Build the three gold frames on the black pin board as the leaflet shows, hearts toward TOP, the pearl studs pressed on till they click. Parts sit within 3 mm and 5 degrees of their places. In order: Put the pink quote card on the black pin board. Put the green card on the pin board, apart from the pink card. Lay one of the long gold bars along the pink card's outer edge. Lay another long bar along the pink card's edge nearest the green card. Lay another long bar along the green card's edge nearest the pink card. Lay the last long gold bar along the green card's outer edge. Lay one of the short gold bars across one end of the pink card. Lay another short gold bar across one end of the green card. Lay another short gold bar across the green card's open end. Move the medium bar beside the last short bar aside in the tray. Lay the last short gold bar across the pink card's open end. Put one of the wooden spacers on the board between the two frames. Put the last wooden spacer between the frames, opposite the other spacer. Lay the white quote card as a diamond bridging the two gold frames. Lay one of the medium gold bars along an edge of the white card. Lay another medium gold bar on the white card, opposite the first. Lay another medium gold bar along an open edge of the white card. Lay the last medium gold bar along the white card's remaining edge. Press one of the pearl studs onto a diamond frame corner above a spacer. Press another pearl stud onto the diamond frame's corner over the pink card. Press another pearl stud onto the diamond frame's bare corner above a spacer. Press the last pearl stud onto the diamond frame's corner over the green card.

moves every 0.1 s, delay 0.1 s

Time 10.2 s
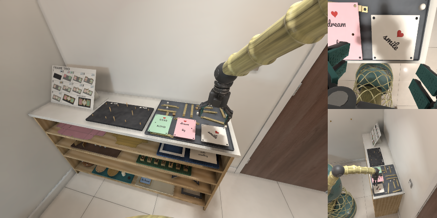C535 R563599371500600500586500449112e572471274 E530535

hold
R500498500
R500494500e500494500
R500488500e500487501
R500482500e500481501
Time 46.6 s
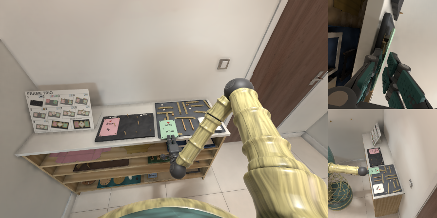C540 R513675378489518598497402517013e584574368 E491540

R499494501504500500500
R499493500505500500500
R500494499504500501500
R500497499502500500500
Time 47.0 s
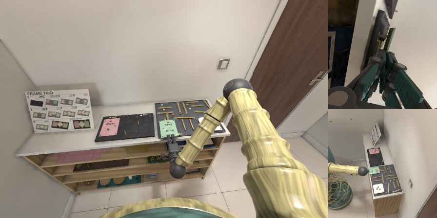C540 R513673379489512599498401512002e583575369 E491540

hold
R500499500
hold
hold
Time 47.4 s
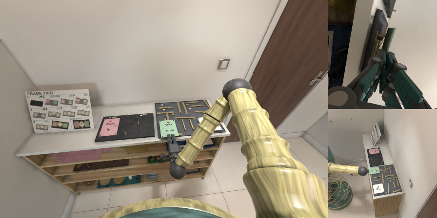C540 R513672379489510599498401510002e582575369 E491540

hold
R499495500
R499488500
R499477500e507481498
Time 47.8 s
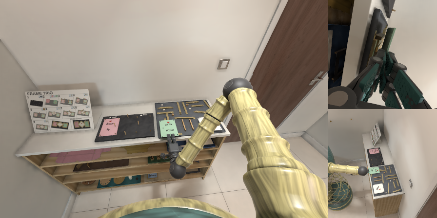C540 R513670379489510599498401510002e582574369 E491540

R498471500e509476497
R491473502e503480498
R483480504
R472489508501500500500
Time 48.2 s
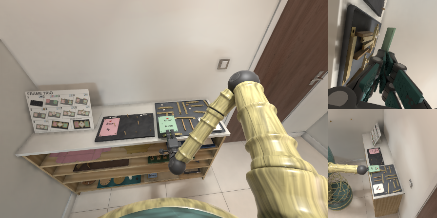C540 R510659380489511599498401511002e584565368 E491540

R462497511e473503506
R455501512e468510506
R452503513e465510506
R451503513e464509505
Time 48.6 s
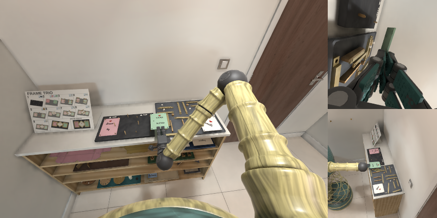C540 R493658385489510599498401510002e574566370 E491540

R451503512e465507504
R454503511e466509502
R459502511e470507501
R469505508e479507501
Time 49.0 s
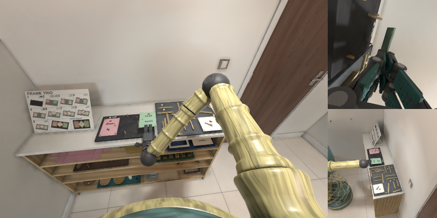C540 R473659391490510599498400510002e558570372 E491540

R481508504
R492509501
R498509501
hold
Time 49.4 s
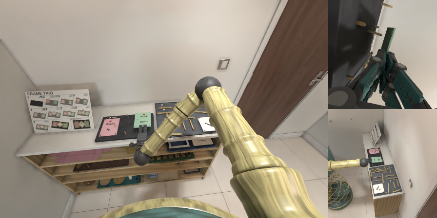C540 R466663393489510599498400510002e551574372 E491540

R500502499
hold
R501500500
hold
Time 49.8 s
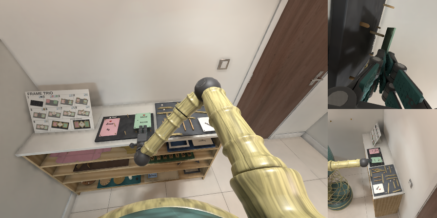C540 R466664393489510599498401510002e550575372 E491540

hold
R501501500
R502503500
R501504500
R500505500
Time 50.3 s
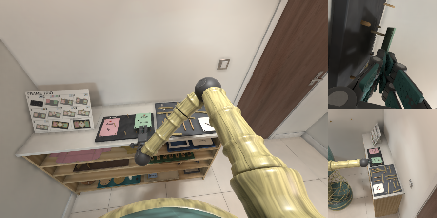C540 R466665393489510599498401510002e551575372 E491540

R500506500
R500508500
R500510500e500510500
R500511500
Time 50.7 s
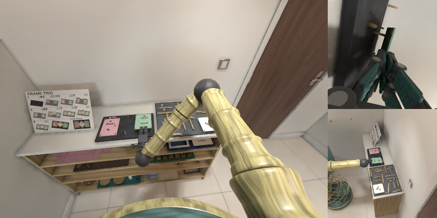C540 R466667393488510599498400510002e550577372 E491540

R500510500
R500508500
R500506500
hold
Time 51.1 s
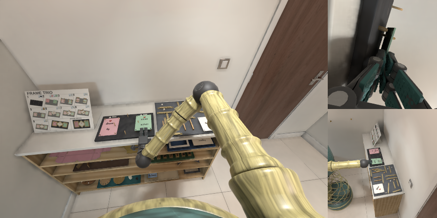C540 R466670393488510599498400509002e549580372 E491540

hold
hold
R500498500500500500510
R500496499499500500507
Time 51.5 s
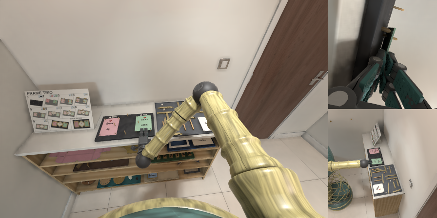C540 R466671393488510599498401510002e549580372 E491540

R500497498498501500500
R500499497496500500500
R499500495494500499500
R500500493493500499500
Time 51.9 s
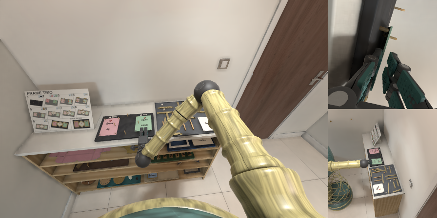C540 R466670392489515598498401514013e550578372 E491540

R501500490495500500500e506500500
R502498487497500500500e504500500
R501492490e502497500
R500485494e502491501
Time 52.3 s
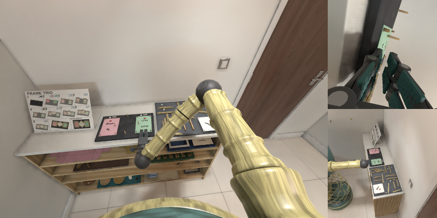C540 R467671387489521597497402521013e552578372 E491540

R502477498500501500500e507484500
R504470503499502501500e511480499
R509476508496504503500e520483499
R515484514494507505512e528490499
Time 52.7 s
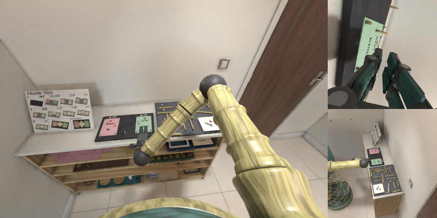C540 R468660387491523597499403523013e555571372 E491540

R521493518492509507500e533497498
R526498522490511508500e538500497
R528500524489512508500e538503495
R527501524489512509500e537504494
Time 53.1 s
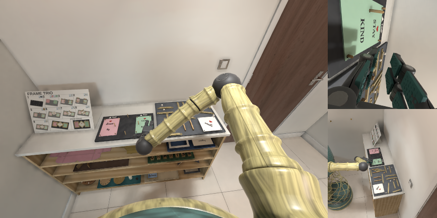C540 R478658396502535594514407535025e569570371 E491540

R527501523489512509500e535503494
R527499524489513509500e535501493
R527501522489512509500e531502492
R527501523489512509500e532502491
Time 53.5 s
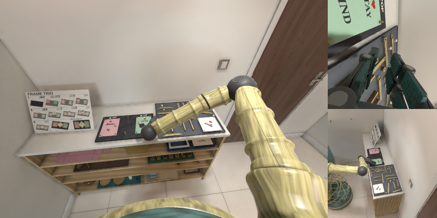C540 R490658406513552585534417545025e585570368 E491540

R527498524489512509500e529500491
R527501523489512508500e528504491
R527500523489512508500
R527501523489512509500
